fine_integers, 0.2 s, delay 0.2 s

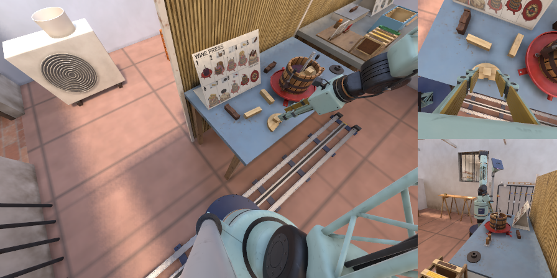R 612 122 864, 10 38 -92, 97 -24 0, 53. Base. Head 31 64. Camera 33 242 1445, 38 23 -90, 51 -86 0
61201,12221,86378,-22507,-17582,-4677,5305,0,0,0,5387,11130

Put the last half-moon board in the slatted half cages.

61295,12602,84624,-22519,-17579,-4659,5305,-2,11,0,5379,11124
